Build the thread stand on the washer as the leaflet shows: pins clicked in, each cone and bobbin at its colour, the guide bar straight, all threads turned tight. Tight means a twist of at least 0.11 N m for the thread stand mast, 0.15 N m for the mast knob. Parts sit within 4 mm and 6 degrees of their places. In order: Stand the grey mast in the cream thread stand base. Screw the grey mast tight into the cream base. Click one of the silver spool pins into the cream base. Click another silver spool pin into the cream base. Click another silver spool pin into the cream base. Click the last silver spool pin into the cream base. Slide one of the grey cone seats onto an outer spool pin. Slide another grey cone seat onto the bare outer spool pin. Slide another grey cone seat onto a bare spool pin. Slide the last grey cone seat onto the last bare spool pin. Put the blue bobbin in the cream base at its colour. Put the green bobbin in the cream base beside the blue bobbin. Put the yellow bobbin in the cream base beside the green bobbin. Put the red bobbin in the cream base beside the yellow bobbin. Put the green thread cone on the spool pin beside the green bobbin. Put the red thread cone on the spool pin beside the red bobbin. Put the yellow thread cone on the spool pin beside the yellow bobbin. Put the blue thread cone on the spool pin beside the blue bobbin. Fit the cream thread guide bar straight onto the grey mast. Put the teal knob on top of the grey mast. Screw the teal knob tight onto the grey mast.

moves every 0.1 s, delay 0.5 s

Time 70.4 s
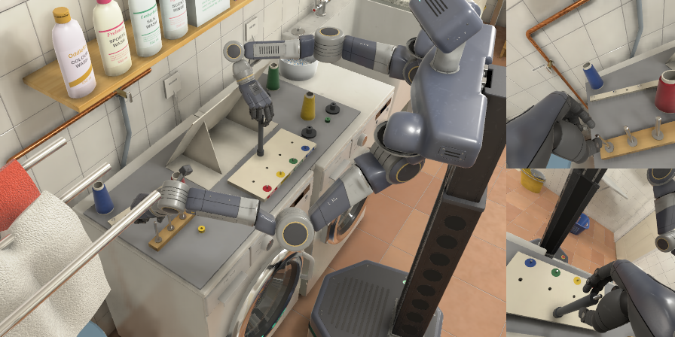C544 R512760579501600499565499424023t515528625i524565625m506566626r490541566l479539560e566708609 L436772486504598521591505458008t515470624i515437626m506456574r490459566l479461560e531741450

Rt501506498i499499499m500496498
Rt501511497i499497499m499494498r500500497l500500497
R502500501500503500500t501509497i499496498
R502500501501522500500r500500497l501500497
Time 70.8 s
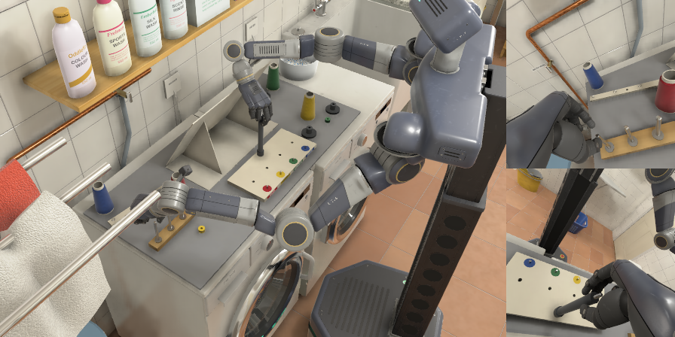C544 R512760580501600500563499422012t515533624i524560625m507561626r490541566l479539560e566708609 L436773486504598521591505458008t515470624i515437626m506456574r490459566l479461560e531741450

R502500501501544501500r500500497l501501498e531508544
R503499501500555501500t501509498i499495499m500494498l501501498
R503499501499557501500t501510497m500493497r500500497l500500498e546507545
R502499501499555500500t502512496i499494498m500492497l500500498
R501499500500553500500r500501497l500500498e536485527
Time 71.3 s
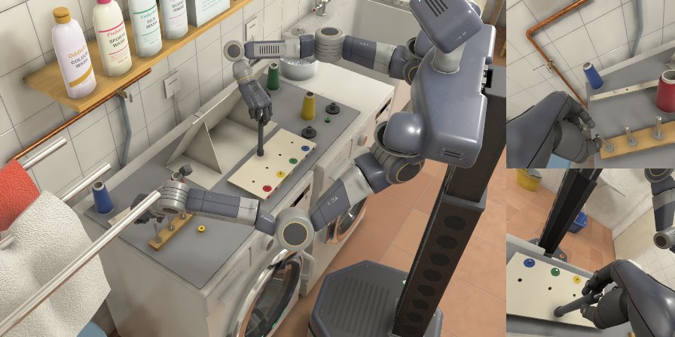C544 R512760580501600500562499421011t514535624i524559625m506561626r490541563l479539557e566708610 L436773486504598521591505458008t515470624i515437626m506456574r490459566l479461560e531741450

R501499500500548501500l500501498e527473519
R502499500500541501500r500501498l500501498
R502499501500537501500e509466503
R501499501500535501500
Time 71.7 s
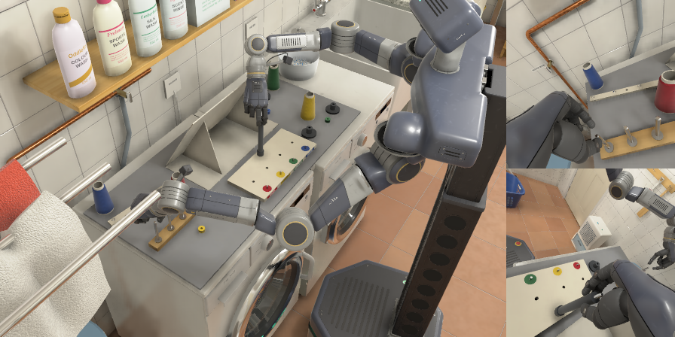C544 R512760580501600501491501400010t514535624i524560625m506561626r490541560l479540555e583712630 L436772486504598521591505458008t515470624i515437626m506456574r490459566l479461560e531741450

R501499500500533500500t501511497r499501499l500501499
R501499500500532500500e492479491
R501499500500533500500t500507498i499496499m500495498r500501499
R501499501500537500500
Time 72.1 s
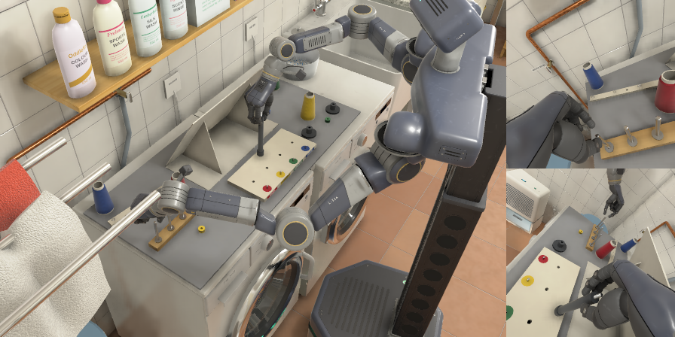C544 R512760579501600500427501431010t515535624i524559625m506560626r490541557l479541552e596702639 L436772486504598521591505458008t515470624i515437626m506456574r490459566l479461560e531741450

R501499501500540500500r500501500
R501500501501543500500t500509498
R501500501501549500500e464498469
R501499501500555500500e461500462
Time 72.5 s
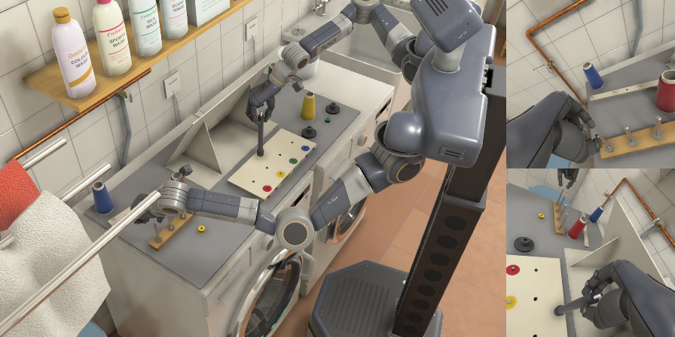C544 R512760579501600500403501476010t515535624i524559625m506560626r490542556l478542551e595688636 L436773486504598521591505458008t515470624i515437626m506456574r490459566l479461560e531741450

R500499501500557500500
R501500501501557499500t501510497e466513459
R501499502501557499500t502512496m500494497
R502499501501550500500t502513496i499496499m500493497e478516467
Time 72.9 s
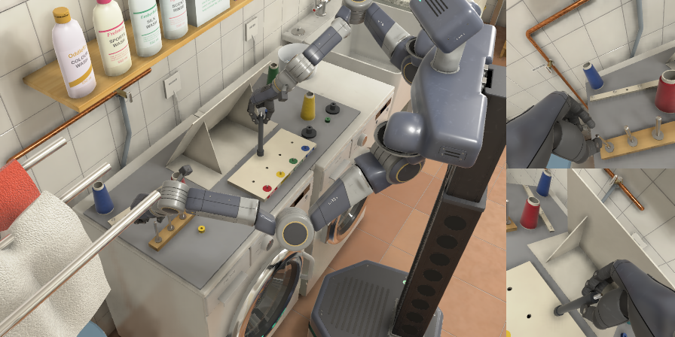C544 R512760579501600500406501535011t515534624i524559625m506560626r490543556l478542551e586685629 L436773486504598521591505458008t515470624i515437626m506456574r490459566l479461560e531741450

R502499501500528500500
R502499502500508500500t502512496
Rt502509497i499498499m499495498
hold
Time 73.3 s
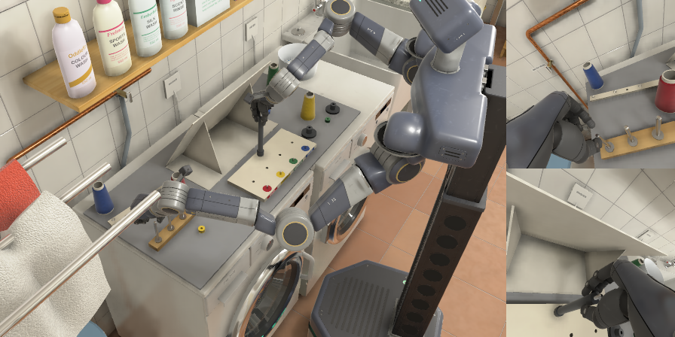C544 R512760579500600499464501593011t514534625i524558625m506560626r490543556l478542551e570688612 L436773486504598521591505458008t515470624i515437626m506456574r490459566l479461560e531741450

Rt501507498i500498499m500497498
R502499501500498500500t500502500i500499500m501499500
R502499501500497500500t500499500i500501500m501501500
Rt500498500i500502500m500502500
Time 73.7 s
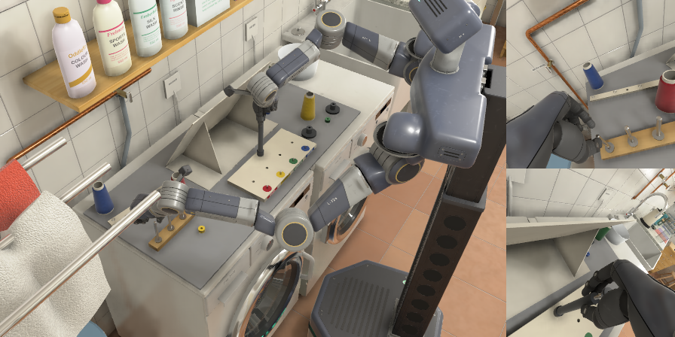C544 R512760579500600500510500599010t514534624i524558625m507560626r490543556l478542551e564692604 L436773486504598521591505458008t515470624i515437626m506456574r490459566l479461560e531741450

R502500501500492500500t500497500i500504500m500504500
R501500501500471500500t500496500i500505500m500505500r500499501l500500501e510491516
R501499501499452500500m500503500r500497503l500498504
R503499501499445500500r500498506l500499503e528485537
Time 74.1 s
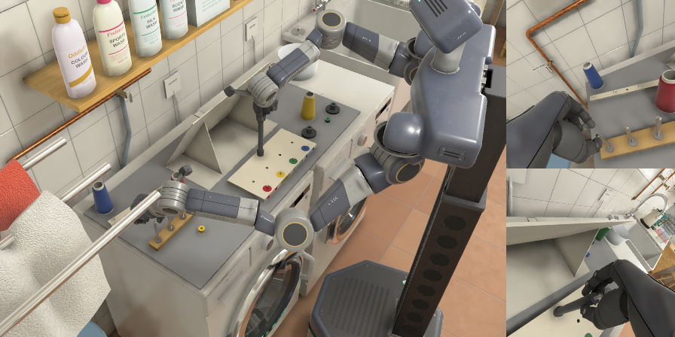C544 R512760579500600500509500600012t514533625i524559625m507561626r490543556l478542551e564692604 L436773486504598521591505458008t515470624i515437626m506456574r490459566l479461560e531741450

R503499500499443501500r500499506l500499504
R502499500499443501500t501500499r500500503l500500503e537493539
R502499500500445500500r500500502l500500503
R502499500500452500500r500500502l501500502e533503529
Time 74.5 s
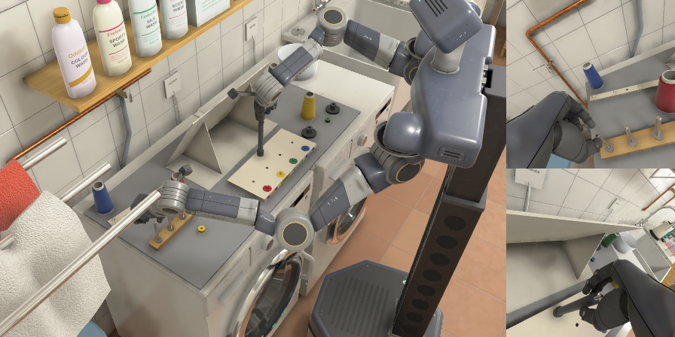C544 R511760579501600500488500599019t514529625i524563625m507565626r490543556l478542551e567690607 L436773486504598521591505458008t515470624i515437626m506456574r490459566l479461560e531741450

R501499500499458501500e527500520
R501499501498462501500r500500502l501500501
R501499501499465500500r500500502e517510514
R500499501499467501500l500499501
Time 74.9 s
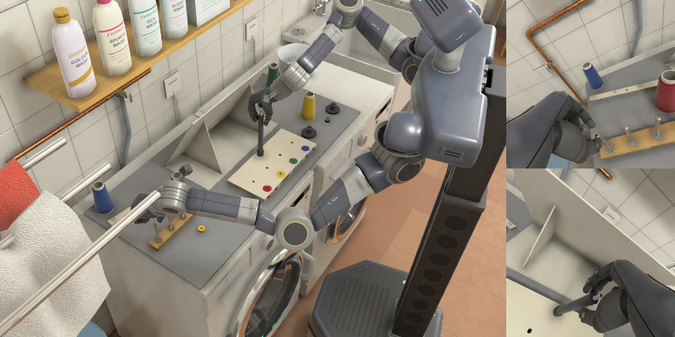C544 R512760579501600500417501555023t514528625i524565625m507566626r490541563l478540556e581685624 L436772486504598521591505458008t515470624i515437626m506456574r490459566l479461560e531741450

R500499501499468501500
R501499501499467500500e502531507
R501499501500466500500l501499501
R501500500500465500500
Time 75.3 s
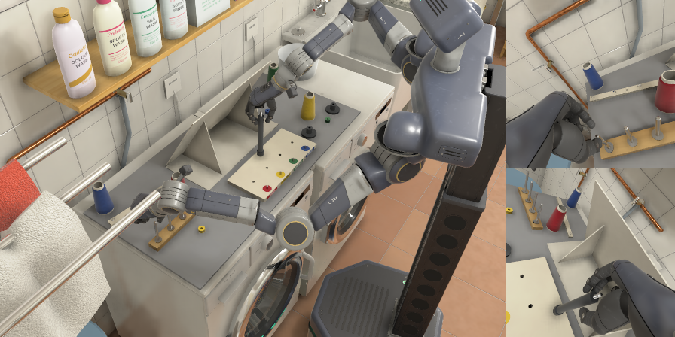C544 R512760579501600501400501491023t515528624i524565625m507566626r490540565l479540558e593685634 L436773486504598521591505458008t515470624i515437626m506456574r490459566l479461560e531741450

R501500500500461500500e483530491
R500500501500454500500
R500500500500449500500e461513472
R501501500500446500500
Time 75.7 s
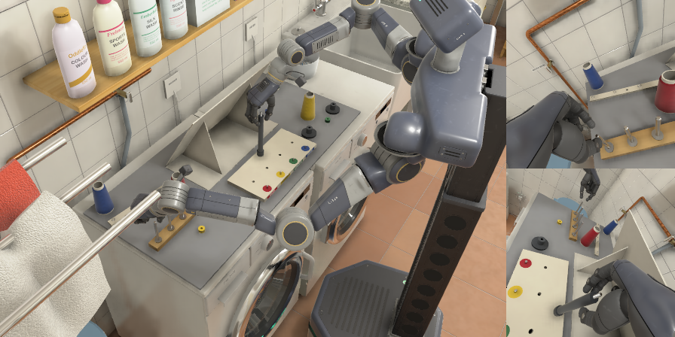C544 R512760580501600500417501444023t515528624i524565625m507566626r490540566l478539559e597695638 L436773486504598521591505458008t515470624i515437626m506456574r490459566l479461560e531741450

R500499500500443501500e452497453
R501499500501442501500
R501498499501452500500
R502498499501475499500
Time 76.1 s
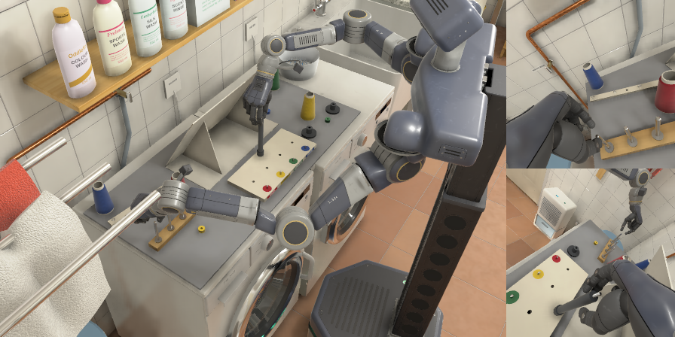C544 R512760580501600500464500407023t515528624i524565625m507566626r490540566l479539560e589708635 L436772486504598521591505458008t515470624i515437626m506456574r490459566l479461560e531740450

R502498501501493500500
hold
hold
R502500501
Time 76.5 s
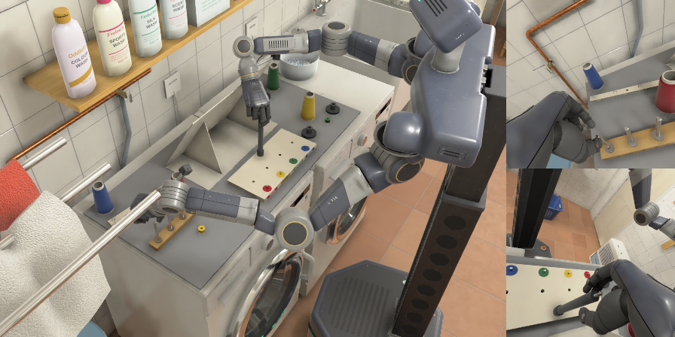C544 R511760580500600499547499412023t515528624i524565625m507566626r490540566l479539560e570708616 L436773486504598521591505458008t515470624i515437626m506456574r490459566l479461560e531741450

R502500500501500500500t500501500i500498500m499497499
R502500499501501500500t500503500i500496500m499494499
R502499499500502500500t500503501i500496500m500495500
R502499500500502500500t500503500i500495500m500496500
